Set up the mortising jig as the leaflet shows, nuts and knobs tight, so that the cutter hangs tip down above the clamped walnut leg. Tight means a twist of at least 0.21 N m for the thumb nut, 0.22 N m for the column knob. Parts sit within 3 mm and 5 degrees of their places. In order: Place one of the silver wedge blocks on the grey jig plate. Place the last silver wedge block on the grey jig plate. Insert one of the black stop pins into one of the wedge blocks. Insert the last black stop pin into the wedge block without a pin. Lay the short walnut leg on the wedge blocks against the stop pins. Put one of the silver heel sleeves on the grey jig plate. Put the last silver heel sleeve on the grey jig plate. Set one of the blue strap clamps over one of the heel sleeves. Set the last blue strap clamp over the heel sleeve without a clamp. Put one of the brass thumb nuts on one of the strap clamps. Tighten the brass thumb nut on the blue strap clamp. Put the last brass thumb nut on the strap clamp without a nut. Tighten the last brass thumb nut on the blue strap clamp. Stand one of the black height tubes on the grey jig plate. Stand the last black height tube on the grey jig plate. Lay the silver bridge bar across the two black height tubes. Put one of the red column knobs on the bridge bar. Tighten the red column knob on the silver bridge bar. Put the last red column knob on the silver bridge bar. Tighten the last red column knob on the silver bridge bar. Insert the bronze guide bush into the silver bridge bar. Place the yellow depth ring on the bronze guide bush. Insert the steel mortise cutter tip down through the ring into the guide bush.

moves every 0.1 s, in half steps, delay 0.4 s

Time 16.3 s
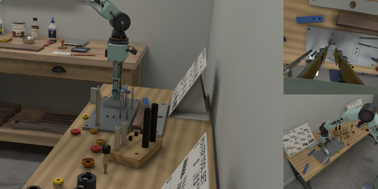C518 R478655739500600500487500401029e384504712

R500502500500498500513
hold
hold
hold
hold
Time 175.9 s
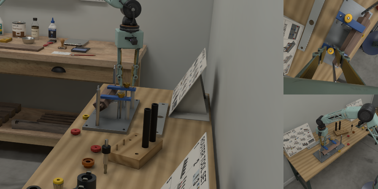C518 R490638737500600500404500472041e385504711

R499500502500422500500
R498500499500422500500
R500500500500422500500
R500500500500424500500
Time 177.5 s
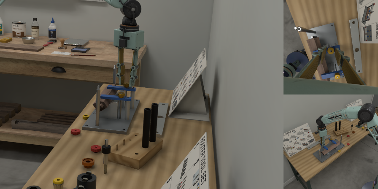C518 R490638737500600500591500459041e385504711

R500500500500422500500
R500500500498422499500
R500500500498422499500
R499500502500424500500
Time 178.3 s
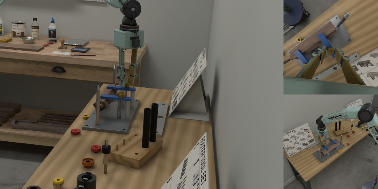C518 R490638737500600500576500566041e385504711

R500500500500444500500
R500500500500462500460
R500500500500484500500
R500500500
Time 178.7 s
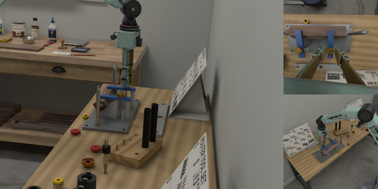C518 R490638738500600500525500597041e385504711

hold
hold
hold
R500500500500510500500
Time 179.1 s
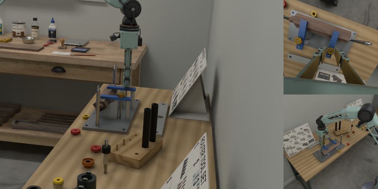C518 R490638738500600500495500600033e385504711

R500500500500530500500
R500500500500550500500
R500500500500566500500
R500500500500576500500
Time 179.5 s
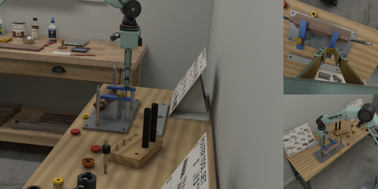C518 R490638737500600500496500600031e385504711

R500500500500578500500
R500500500500578500500
R500500500500578500500
R500500500500576500500
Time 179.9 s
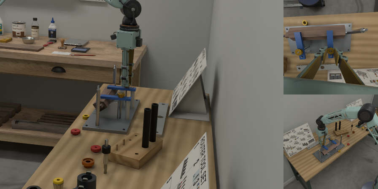C518 R490638737500600500538500592030e385504711

R500500500500578500500
R500500500500578500500
R500500500500578500500
R500500500500578500500
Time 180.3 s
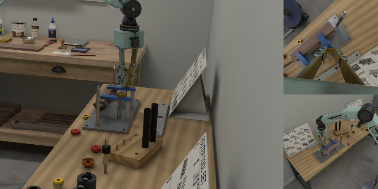C518 R490638738500600500584500554030e385504711

R500500500500578500500
R500500500500578500500
R500500500500578500500
R500500500500578500500
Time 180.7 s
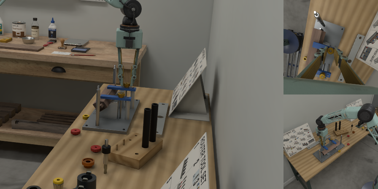C518 R490638738500600500600500496030e386504712

R498500499501578498500
R498500499500578500500
R500500500500578500500
R500500500499578502500
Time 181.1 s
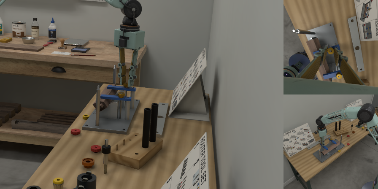C518 R490638738500600500580500440030e386505712

R500500500500576500500
R500500500500578500500
R500500500500578500500
R500500500500578500500
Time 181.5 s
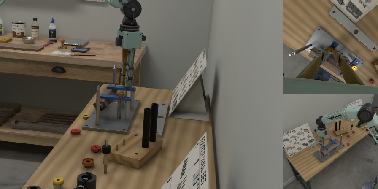C518 R490639737500600500531500405030e386504711

R500500500500578500500
R499500502500578500500
R499500502500578500500
R500500500500578500500
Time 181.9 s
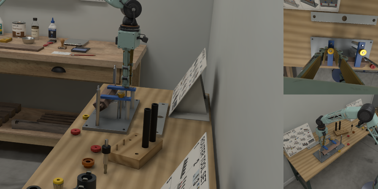C518 R490639737500600500472500404030e386505711

R500500500500578500500
R500500500501578498500
R499500502501578498500
R499500502500578500500
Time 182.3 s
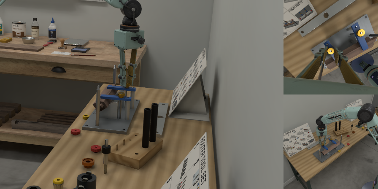C518 R490639737500600500422500437030e386505712

R500500500500578500500
R500500500503578500500
R500500500503578500500
R500500500500578500500
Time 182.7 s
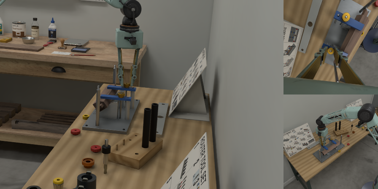C518 R490639737500600500400500493030e386504711

R499500502499576502500
R499500502500574500500
R500500500501562498500
R500500500500546500500
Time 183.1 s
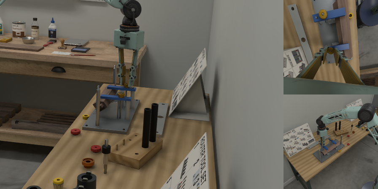C518 R490639737500600501414500551030e386504711

R500500500499524502500
R500500500500508500500
hold
hold
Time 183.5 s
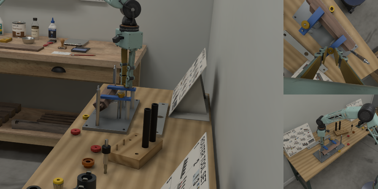C518 R490639737501600500447500585030e385504711

R500500500500500500514
R500500500500498500511
hold
hold
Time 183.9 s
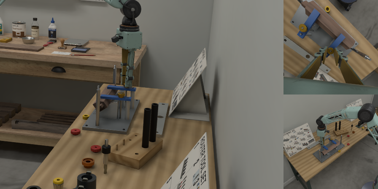C518 R490639737500600500457500590030e385504711

R500500500500496500500
R500500500500480500500
R500500500500458500500
R500500500500440500500
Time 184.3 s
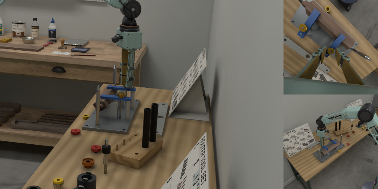C518 R490639737500600500456500590041e385504711

R500500500500428500500
R500500500500422500500
R500500500500422500500
R500500500500422500500
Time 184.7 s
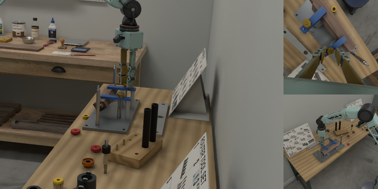C518 R490639737500600500437500578041e385504711

R500500500500422500500
R500500500500422500500
R500500500500422500500
R500500500500422500500
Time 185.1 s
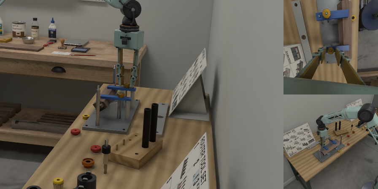C518 R490639737500600500404500529041e385504711

R500500500498422499500
R500500500498422499500
R499500502500422500500
R500500500499424502500
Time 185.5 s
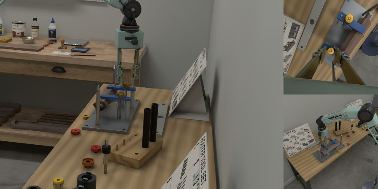C518 R490639737500600501405500469041e386504711

R500500500500424500500
R502500501500422500500
R500500500500422500500
R500502500500422500500
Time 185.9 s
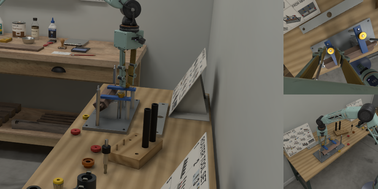C518 R490639738500600500434500425041e385504711

R500500500500422500500
R500500500500422500500
R500500500500422500500
R500500500500424500500
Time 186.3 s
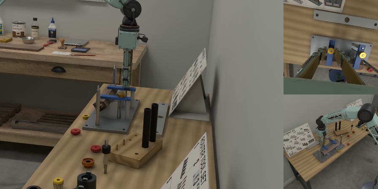C518 R490639738500600500496500400041e386504711

R500500500500424500500
R500500500500422500500
R500500500498422499500
R500500500498422499500
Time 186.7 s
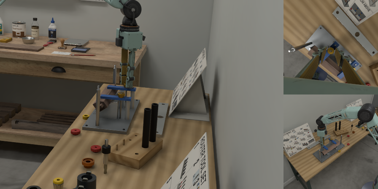C518 R490639738500600500554500416041e386504711

R500500500500422500500
R501500498500422500500
R500500500500422500500
R499500502500422500500
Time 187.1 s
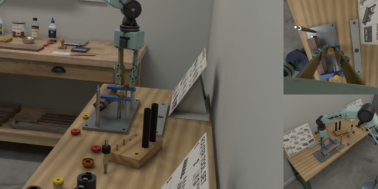C518 R490639738500600500592500461041e386504711

R500500500500422500500
R500500500500422500500
R500500500500424500500
R500500500500424500500
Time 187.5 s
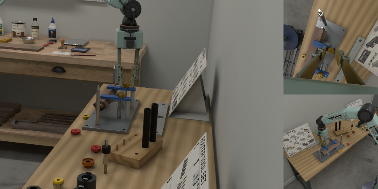C518 R490639738500600500598500521041e386504711

R500500500500422500500
R500500500500422500500
R500500500500422500500
R500500500500432500500
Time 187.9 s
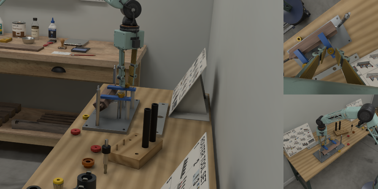C518 R490639738500600500569500573041e386504711

R500500500500446500460
R500500500500468500500
hold
hold
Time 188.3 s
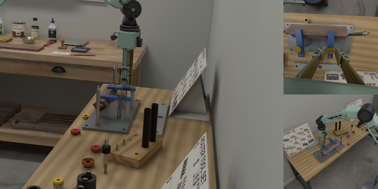C518 R490639738500600500516500599041e386505711

hold
R500500500500514500500
R500500500500534500500
R500500500500554500500
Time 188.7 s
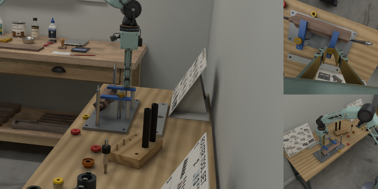C518 R490639737500600500496500600031e386505711

R500500500500568500500
R500500500500576500500
R500500500500578500500
R500500500500578500500
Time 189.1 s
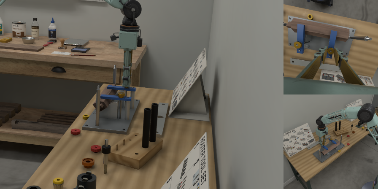C518 R490639737500600500514500599031e386505711

R500500500500578500500
R500500500500578500500
R500500500500578500500
R500500500500578500500
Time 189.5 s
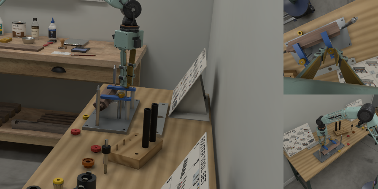C518 R490639738500600500566500575031e386504711

R500500500500578500500
R500500500500578500500
R500500500500578500500
R498500499500578500500
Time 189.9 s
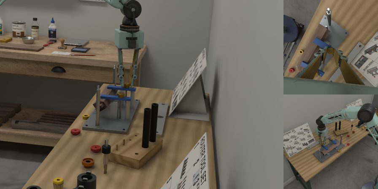C518 R490639738500600500597500524031e386505711

R498500499500578500500
R498500499500578500500
R498500499500578500500
R498500499500576500500
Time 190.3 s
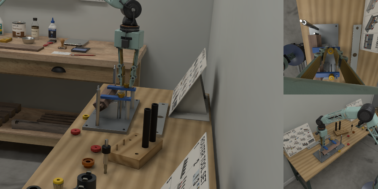C518 R490639738500600500596500471031e386505711

R498500499500578500500
R500500500500578500500
R500500500500578500500
R499500502500578500500
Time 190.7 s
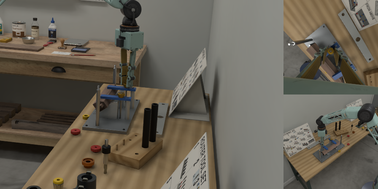C518 R490639738500600500556500417031e386504711

R500500500502578501500
R500500500502578501500
R500500500500578500500
R499500502500576500500
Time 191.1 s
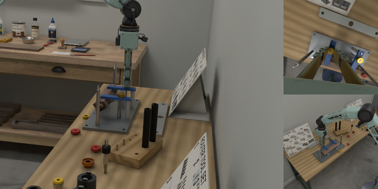C518 R490639737501600500499500400031e385504711

R499500502500576500500
R499500502502578501500
R499500502500578500500
R500500500500578500500
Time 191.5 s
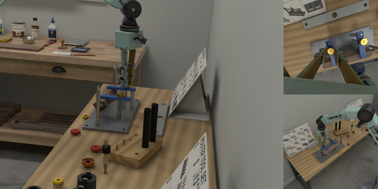C518 R490639737500600500442500419031e386505711

R499500502500578500500
R500500500503578500500
R499500502503578500500
R500500500500578500500
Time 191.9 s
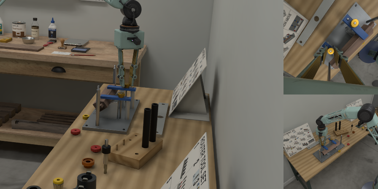C518 R490639737500600499406500466031e386505712

R500500500500578500500
R500500500500578500500
R500500500500578500500
R500500500500572500500
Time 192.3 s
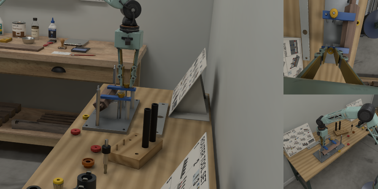C518 R490639737500600500402500518031e386504711

R500500500500560500500
R500500500500542500500
R500500500500520500500
hold
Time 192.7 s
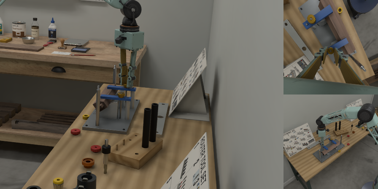C518 R490639738500600500430500571030e386505711

hold
R500500500500500500514
R500500500500500500511
hold
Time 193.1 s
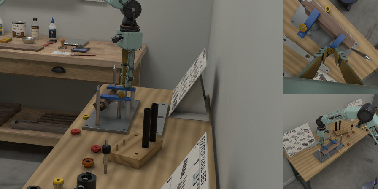C518 R490639737500600500457500590030e386505711

hold
R500500500500498500500
R500500500500484500500
R500500500500464500500
R500500500500444500500
R500500500500430500500
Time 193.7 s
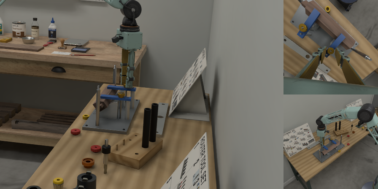C518 R490639737500600500457500590041e386505711

R500500500500424500500
R500500500500422500500
R500500500500422500500
R500500500500422500500
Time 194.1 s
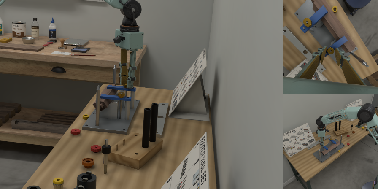C518 R490639737500600500440500580041e386505711

R500500500500422500500
R500500500500422500500
R500500500500422500500
R500500500500422500500
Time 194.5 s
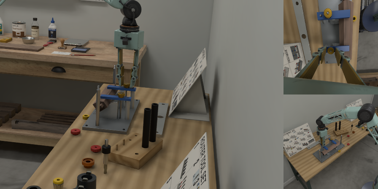C518 R490639737500600500403500526041e386505711

R500500500500422500500
R500500500500424500500
R500500500500424500500
R500500500500422500500
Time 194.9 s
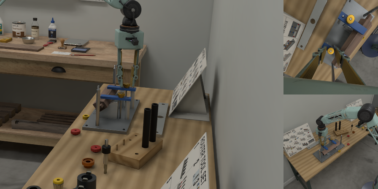C518 R490639737500600500404500473041e386504711

R500500500498422499500
R500500500498422499500
R499500502500422500500
R500500500499422502500
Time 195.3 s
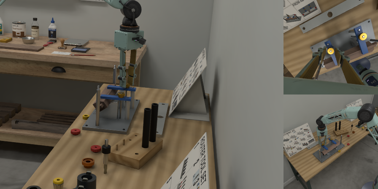C518 R490639737500600501442500419041e386505711

R500500500500422500500
R500500500500422500500
R498500499500422500500
R500500500500424500500
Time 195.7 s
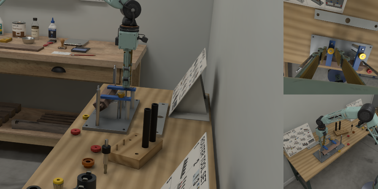C518 R490639738500600500499500400041e386504711

R500500500500424500500
R500500500500422500500
R500500500500422500500
R500500500500422500500
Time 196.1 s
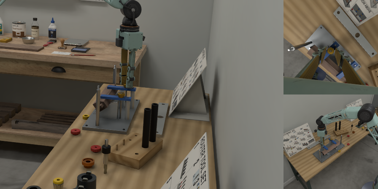C518 R490639738500600500556500417041e386505711

R500500500500422500500
R500500500500422500500
R500500500500422500500
R500500500500422500500
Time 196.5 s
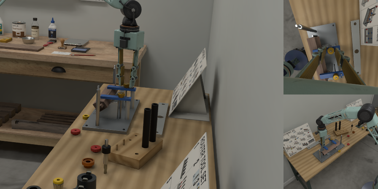C518 R490639737500600500593500464041e386505711

R500500500500422500500
R500500500500424500500
R502500501500424500500
R500500500501422498500
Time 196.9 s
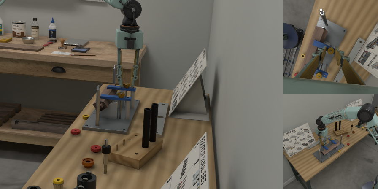C518 R490639737500600500599500516041e386505711

R500500500501422498500
R500500500500422500500
R500500500500428500500
R500500500500442500500
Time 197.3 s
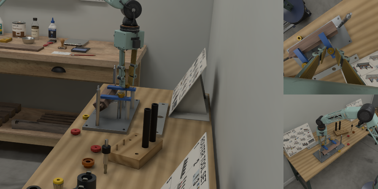C518 R490639738500600500567500575041e386505711

R500500500500460500460
hold
hold
hold
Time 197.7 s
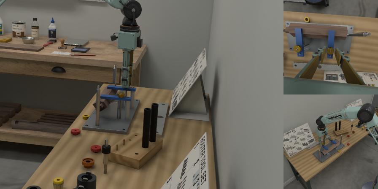C518 R490639738500600500520500598041e386505711

R500500500500500500500
hold
R500500500500510500500
R500500500500528500500
